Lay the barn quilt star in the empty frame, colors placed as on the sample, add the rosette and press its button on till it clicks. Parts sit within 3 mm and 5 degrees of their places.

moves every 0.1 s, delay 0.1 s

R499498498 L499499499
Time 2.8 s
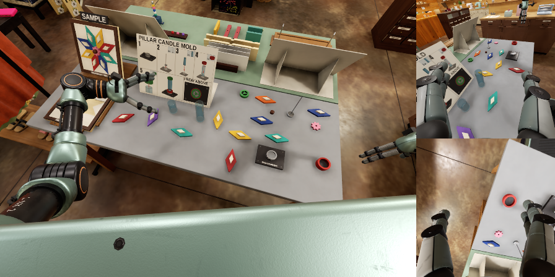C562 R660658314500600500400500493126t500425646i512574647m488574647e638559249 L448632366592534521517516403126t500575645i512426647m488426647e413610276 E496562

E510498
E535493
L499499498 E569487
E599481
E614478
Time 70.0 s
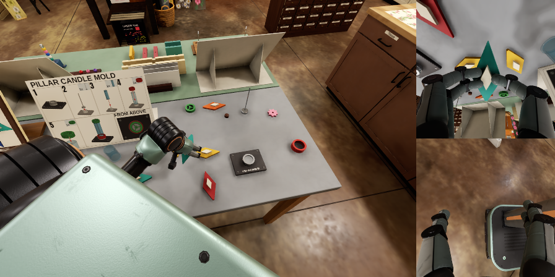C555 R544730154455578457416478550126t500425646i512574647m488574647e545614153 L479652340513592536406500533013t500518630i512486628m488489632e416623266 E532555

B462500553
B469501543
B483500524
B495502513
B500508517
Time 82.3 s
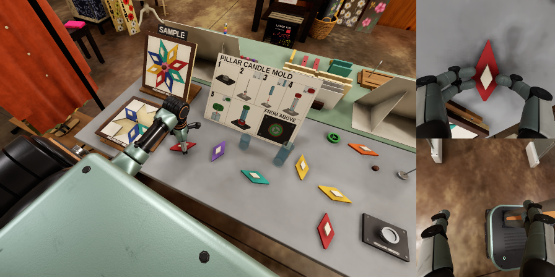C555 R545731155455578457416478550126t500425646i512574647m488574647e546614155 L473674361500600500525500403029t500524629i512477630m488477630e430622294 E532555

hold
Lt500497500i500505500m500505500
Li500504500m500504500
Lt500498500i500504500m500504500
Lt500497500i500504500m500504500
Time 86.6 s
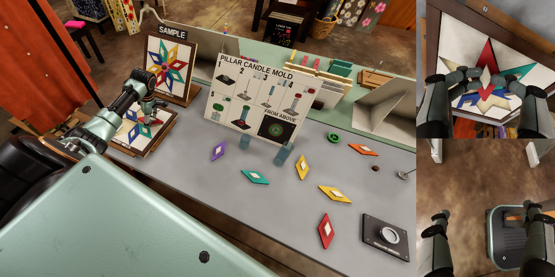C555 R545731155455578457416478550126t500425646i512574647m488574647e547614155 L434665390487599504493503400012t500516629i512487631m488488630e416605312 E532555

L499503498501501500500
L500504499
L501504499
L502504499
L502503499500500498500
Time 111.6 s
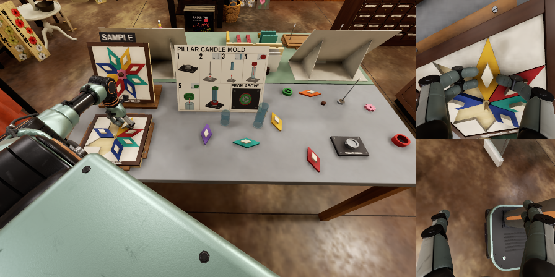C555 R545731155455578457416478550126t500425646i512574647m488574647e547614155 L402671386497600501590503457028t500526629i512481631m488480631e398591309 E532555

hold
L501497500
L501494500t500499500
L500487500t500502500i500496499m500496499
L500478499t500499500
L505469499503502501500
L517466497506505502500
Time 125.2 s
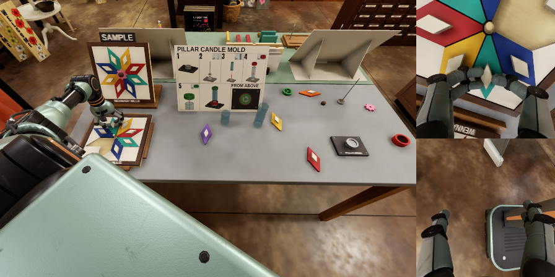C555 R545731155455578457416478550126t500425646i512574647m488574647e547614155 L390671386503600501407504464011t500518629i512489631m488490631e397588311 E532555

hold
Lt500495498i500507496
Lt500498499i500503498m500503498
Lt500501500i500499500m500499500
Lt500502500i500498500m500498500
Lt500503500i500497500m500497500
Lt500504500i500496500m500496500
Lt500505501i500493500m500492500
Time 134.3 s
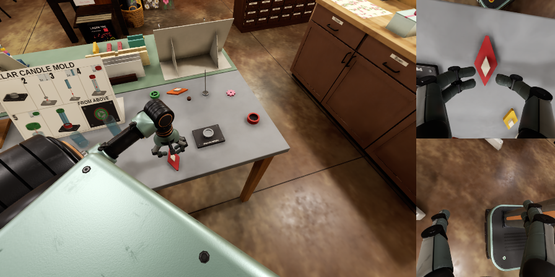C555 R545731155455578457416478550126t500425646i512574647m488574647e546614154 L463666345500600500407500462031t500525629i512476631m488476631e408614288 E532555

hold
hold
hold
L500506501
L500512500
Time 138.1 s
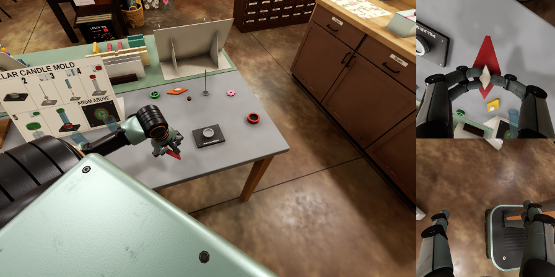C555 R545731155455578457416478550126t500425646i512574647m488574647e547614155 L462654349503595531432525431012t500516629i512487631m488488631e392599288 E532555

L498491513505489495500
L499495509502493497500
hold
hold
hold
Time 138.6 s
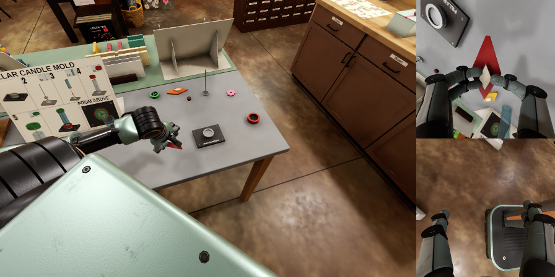C555 R545731155455578457416478550126t500425646i512574647m488574647e547614155 L461651353504592539445535424012t500516629i512487631m488488631e390595290 E532555

hold
hold
B500503505
B500508514
B500514525
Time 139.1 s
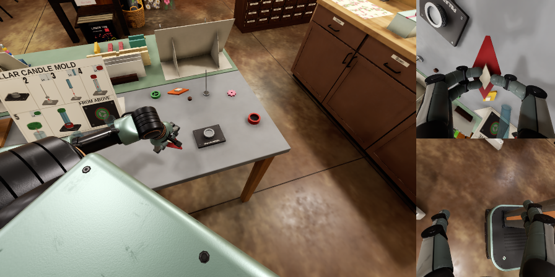C555 R545731156455578457416478550126t500425646i512574647m488574647e546614155 L461651353504592539444535425012t500516629i512487631m488488631e389595291 E532555

Lt500495498i500506496m500506496 B500519535
B500525545
B500529552
B500534562
B499537568
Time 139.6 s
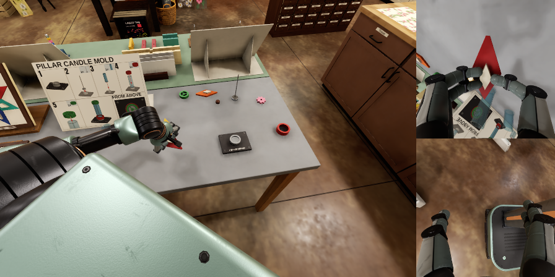C555 R545731155455578457416478550126t500425646i512574647m488574647e546614155 L461651353504592539444535424012t500516629i512487631m488488631e390595290 E532555

B499541575
B499543578
B498545582
B498546584
B498547586
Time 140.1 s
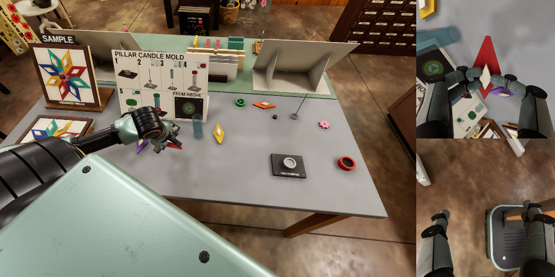C555 R545731155455578457416478550126t500425646i512574647m488574647e546614155 L461651353504592539444535424012t500516629i512487631m488488630e389595290 E532555

B498545583
B498545583
B498543580
L499499499 B499540574
B499537568
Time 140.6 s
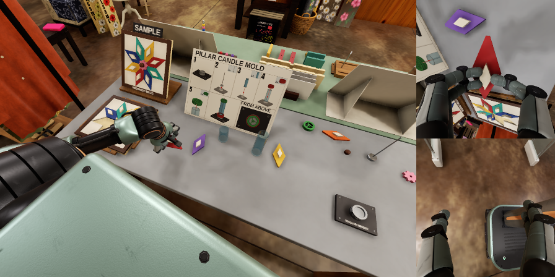C555 R546730155455578457416479550126t500425646i512574647m488574647e547614154 L461652353505592539445535424012t500516629i512487631m488488630e390595290 E532555

B500534561
B500530554
B500524545
B500519535
B500514526
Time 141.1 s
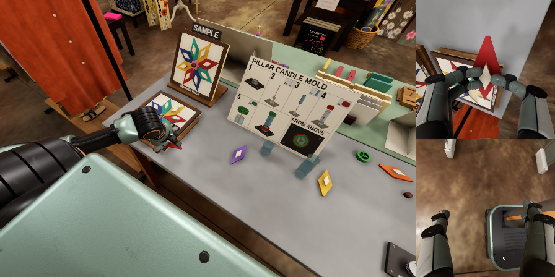C555 R546730155455578457416479550126t500425646i512574647m488574647e547614154 L461652352505592539445535424012t500516629i512487631m488488630e390595290 E532555

B500508515
hold
hold
hold
hold
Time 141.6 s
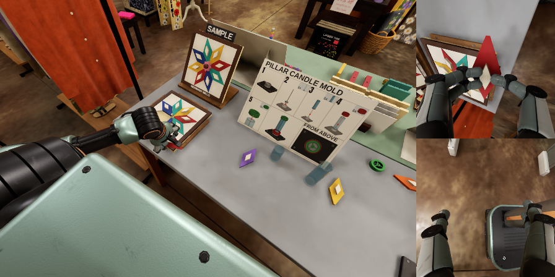C555 R545731155455578457416478550126t500425646i512574647m488574647e546614155 L461651353504592539444535425012t500516629i512487630m488488630e390595291 E532555

hold
L496500506500497499500
L493500513500493497500
L489501524499487495500
L484501533499481493500
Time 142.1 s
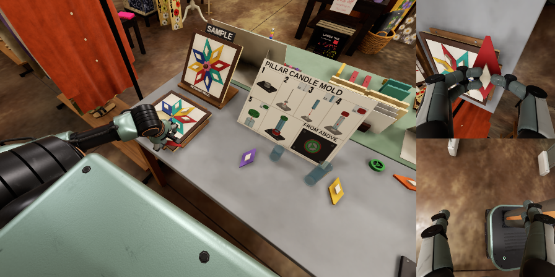C555 R545731155455578457416478550126t500425646i512574647m488574647e547614155 L459652358504592539453536419012t500516629i512487630m488488630e389591294 E532555

L480502542499472490500
L476502546498466488500
L477502546495464487500
L478502544491466487500
L481502538487471487500
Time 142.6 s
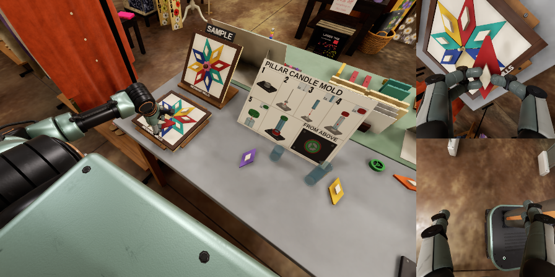C555 R545731155455578457416478550126t500425646i512574647m488574647e547614155 L447653380502594533512532406012t500516629i512487630m488488630e393591302 E532555

L484503532485477489500
L487508525486481491500
L491516518488485493500
L495522510491488495500
L498523504495490497500
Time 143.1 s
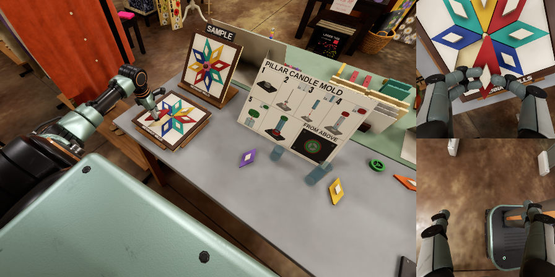C555 R545731155455578457416478550126t500425646i512574647m488574647e547614154 L441660392510599511546506411012t500516629i512487630m488488630e407600311 E532555

L500517500498494499500
L500508499
L500502499
hold
L500499499
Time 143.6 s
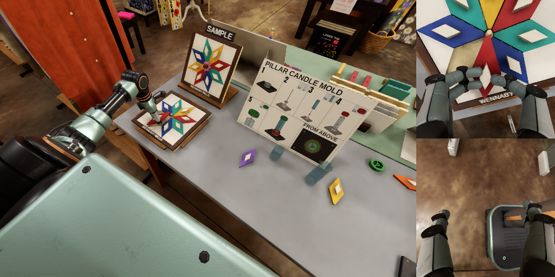C555 R545731155455578457416478550126t500425646i512574647m488574647e547614155 L441665392511599510550503414012t500516629i512487630m488488630e410602311 E532555

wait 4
L500498498
hold
hold
L500499500
hold
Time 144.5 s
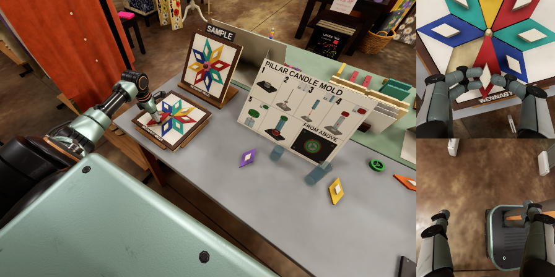C555 R545731155455578457416478550126t500425646i512574647m488574647e547614155 L441665392511599510550503414012t500516629i512487630m488488630e410602311 E532555

hold
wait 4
L500500499t500495499i500507496
L500501498499501500500
L500503498
L501504499499500500500
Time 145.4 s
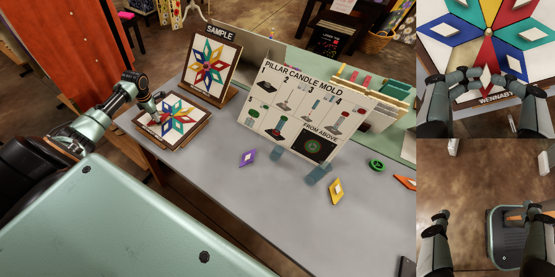C555 R545731155455578457416478550126t500425646i512574647m488574647e547614155 L441666392511599509550503413012t500517630i512487630m488488630e411602311 E532555

L500504499
L500504498
L499504498500500501500
L499504498499500503500
L499503499498500504500
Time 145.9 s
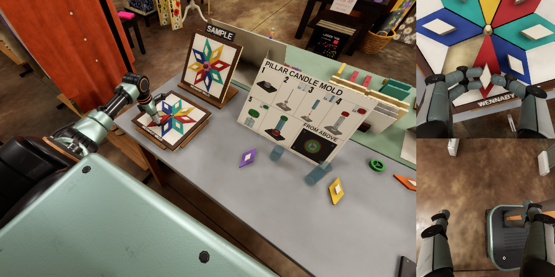C555 R545731155455578457416478550126t500425646i512574647m488574647e547614155 L440669391509599508550502413012t500517630i512487630m488488630e412604311 E532555

L500503500497500506500
L500504499496500506500
L500505499496500506500
L500504499497500505500
hold
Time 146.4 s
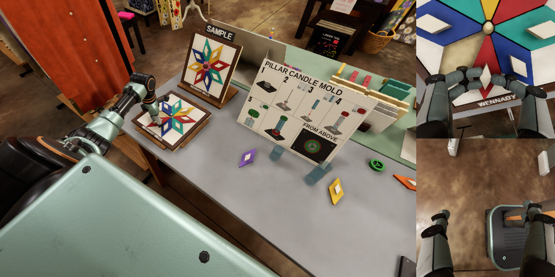C555 R545731155455578457416478550126t500425646i512574647m488574647e546614154 L440671391499600502549502413012t500517629i512487630m488488630e420606314 E532555

hold
hold
L500499499
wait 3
Lt500497499i500504498m500504498
Lt500499500i500501500m500501500
Lt500501500i500499500m500499500
L499500499t500503500i500497500m500497500
Lt500504500i500496500m500496500
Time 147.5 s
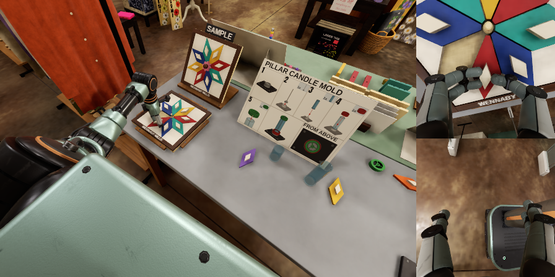C555 R545731155455578457416478550126t500425646i512574647m488574647e546614155 L440671392499600502550502413014t500518629i512486631m488487631e420606314 E532555

L500500499t500505501i500496500m500496500
Lt500504501
Lt500504501i500498500
hold
Lt500504501
hold
L500499499
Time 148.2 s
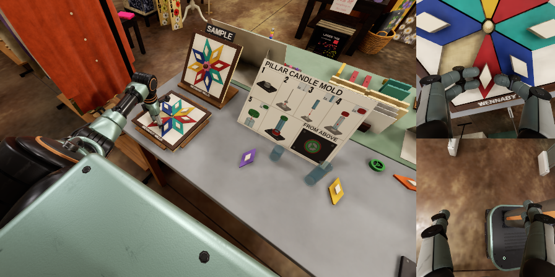C555 R545731155455578457416478550126t500425646i512574647m488574647e547614155 L440671391499600502550502413024t500523629i512482631m488483631e420606314 E532555

L500498499
L500496499t500501501
L500492500t500506501i500493500m500493500
L500486500t500502500
L501480499501502500500
L502474496503507501500
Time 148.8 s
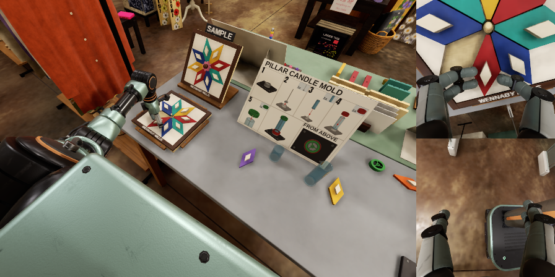C555 R545731155455578457416478550126t500425646i512574647m488574647e547614154 L440667391499600502549502413033t500527630i512477631m488477631e418605314 E532555

L505471493507512501500
L510474488512516502500t500499500m500499500
L516480482516519502500
L521487476518523503500
L527491471518528504500
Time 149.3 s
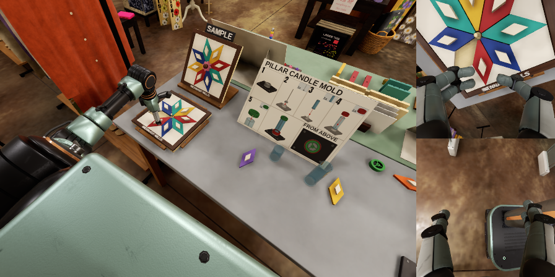C555 R545731155455578457416478550126t500425646i512574647m488574647e547614155 L445655386498598522525522406034t500526630i512475631m488475631e403600305 E532555

L535494466514534506500
L539495463510538508500
L538495464507535509500
L531495470504526508500
L524496477502518506500
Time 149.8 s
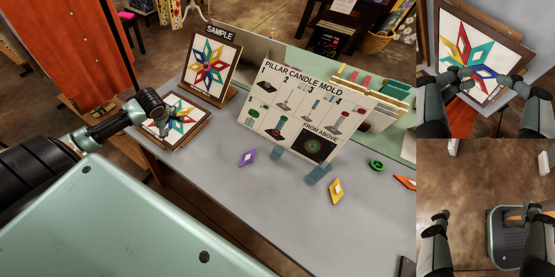C555 R545731155455578457416478550126t500425646i512574647m488574647e547614155 L463652370506591541466540415034t500526630i512475631m488475631e401606293 E532555

L516498486501510503500
L507499494500504501500
hold
L500499500
hold
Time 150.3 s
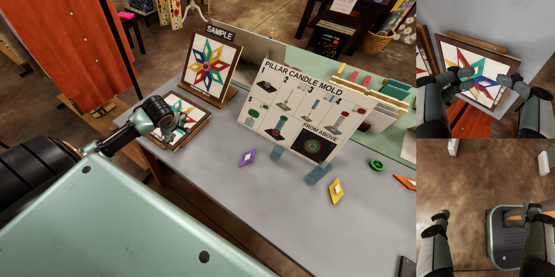C555 R545731155455578457416478550126t500425646i512574647m488574647e546614155 L468651365507591541454539421034t500526630i512475631m488475631e404610290 E532555

B500499498
B499497491
B498492479
B496487465
B494483452
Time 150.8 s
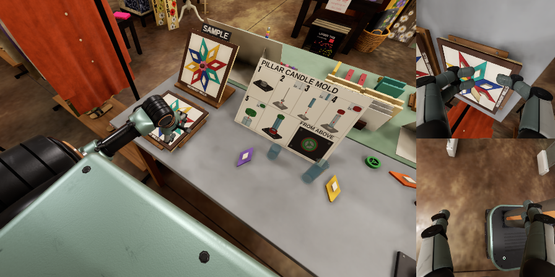C555 R546730155455578457416479550126t500425646i512574647m488574647e547614153 L469652365508591541454539420034t500526630i512475631m488475631e407610290 E532555

B492479441
B491476432
B490473424
B490473422
B490472421
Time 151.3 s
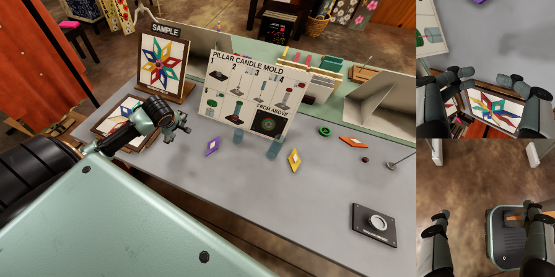C555 R545731155455578457416478550126t500425646i512574647m488574647e546614152 L468651365507591541454539420034t500526630i512475631m488475631e407610292 E532555

B490472422
B490473425
B491477433
B493480443
B495484453
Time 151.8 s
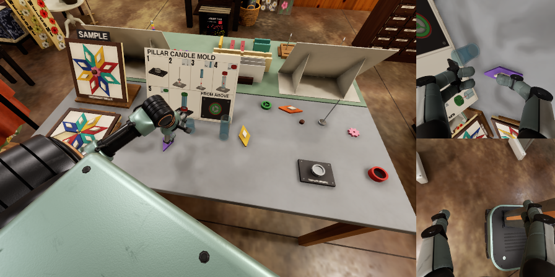C555 R545731156455578457416478550126t500425646i512574647m488574647e545614153 L468651365507591541454539420034t500526630i512475631m488475631e406611292 E532555

B496488466
B497493480
hold
hold
hold
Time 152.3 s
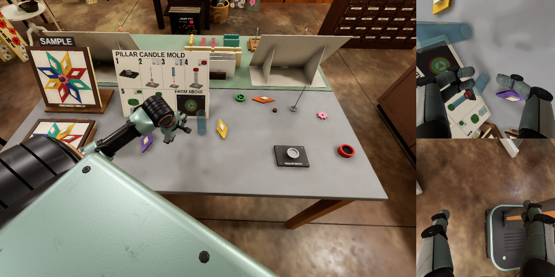C555 R545731156455578458416478550126t500425646i512574647m488574647e546614155 L468651365507591541454539420034t500526630i512475631m488475631e404611291 E532555

hold
hold
hold
hold
hold
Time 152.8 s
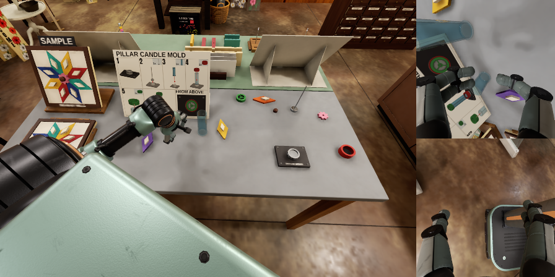C555 R545731155455578457416478550126t500425646i512574647m488574647e546614155 L468651365507591541454539420034t500526630i512475631m488475631e404610290 E532555

hold
L500492500
L500482500
L500468503500503502500
L499458507500507503500
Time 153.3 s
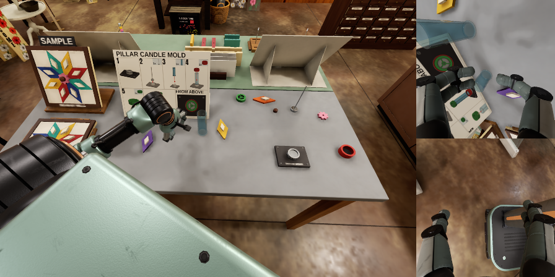C555 R545731155455578457416478550126t500425646i512574647m488574647e547614155 L468644365507591541453539421034t500526630i512475631m488475631e402606295 E532555

L498451519498511505500
L497450532496512506500
L497454545495512506500
L496461554495512506500
L497469558495511505500
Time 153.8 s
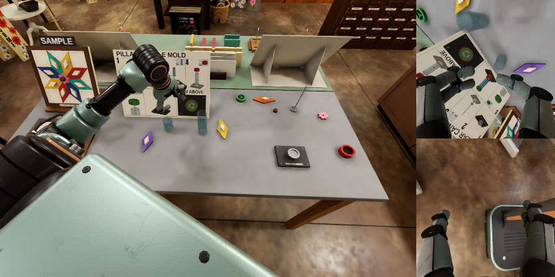C555 R545731155455578457416478550126t500425646i512574647m488574647e547614155 L466621383506594534434529431034t500526630i512475631m488475631e410599315 E532555

L498476558496510504500
L499481557497509504500
L501485554498509504500
L504489550499509504500
L509492544499509504500
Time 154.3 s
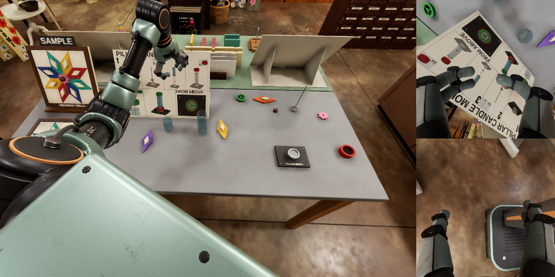C555 R545731155455578457416478550126t500425646i512574647m488574647e546614154 L466612411506596526421520442034t500526630i512475631m488475631e437594332 E532555

L519495537499511505500
L531498526498514505500
L543505502498515505500
L551511480498515505500
L551518464498514505500
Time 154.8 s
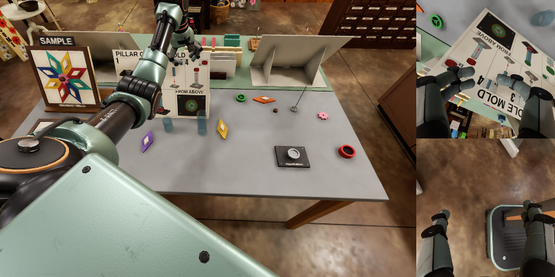C555 R545731155455578457416478550126t500425646i512574647m488574647e546614154 L484613418504598519408512462034t500526630i512475631m488475631e459586337 E532555

L546520459498513504500
L543526456497513503500
L539530458496514503500
L536538460495515503500
L533543463494516503500
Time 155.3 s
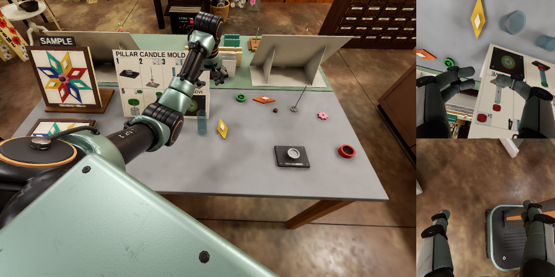C555 R545731155455578457416478550126t500425646i512574647m488574647e546614154 L505627398502599513401504485034t500526630i512475631m488475631e471601326 E532555

L527549469493517503500
L522554474492518502500
L514557482493517502500
L509557488495516501500
L504549494497512500500
